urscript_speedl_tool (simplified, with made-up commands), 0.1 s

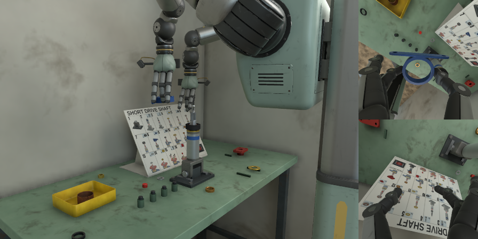R 50 156 1322, -1 100 0, -26 0 -96, 70, tips 0 -45 144, 23 102 129, 0 43 145, -23 103 129. L -49 82 997, 1 100 -1, 14 1 99, 59, tips 0 39 145, 23 -79 145, 0 -37 146, -23 -79 145. Base. Camera 423, 0 16 99, 100 0 0

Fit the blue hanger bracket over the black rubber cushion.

right: speedl(in_tool([0.000, 0.000, 0.000, 0.00, 0.00, 0.00]), a=5)
right: rq_move(113)
right: set_thumb([0.000, 0.000, 0.000])
right: set_index([0.000, 0.000, 0.000])
right: set_middle([0.000, 0.000, 0.000])
right: set_ring([0.000, 0.000, 0.000])
left: speedl(in_tool([-0.004, -0.001, 0.000, 0.00, 0.00, 0.00]), a=5)
left: rq_move(165)
left: set_thumb([0.000, 0.000, 0.000])
left: set_index([0.000, 0.000, 0.000])
left: set_middle([0.000, 0.000, 0.000])
left: set_ring([0.000, 0.000, 0.000])
set_base([0.000, 0.041, -0.41])
